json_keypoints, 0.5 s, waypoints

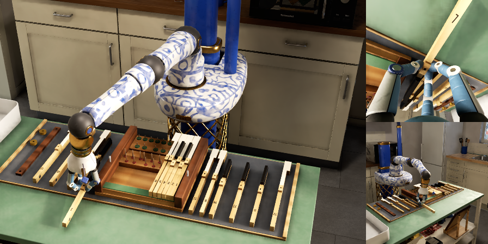R 682 -167 52, -7 -11 -99, 0 -99 11, 6, tips 0 -16 146, 6 7 143, -5 7 143. Base. Camera 1909 507 1197, -80 -23 -55, -27 96 1
{"arm": {"points": [690.3, -153.0, 170.9, 681.9, -153.8, 50.5, 681.9, -179.6, 53.4], "thumb": [0.0, -15.8, 145.8], "index": [5.6, 6.6, 143.1], "middle": [-4.8, 6.9, 142.9]}, "base": [0.0, 0.0, 0.000]}

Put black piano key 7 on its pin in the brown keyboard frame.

{"arm": {"points": [686.7, -147.6, 211.8, 679.0, -142.9, 90.9, 678.9, -177.9, 94.7], "thumb": [0.0, 8.5, 130.9], "index": [-16.3, -9.6, 124.1], "middle": [16.6, -9.4, 124.1]}, "base": [0.1, 0.0, 0.000]}
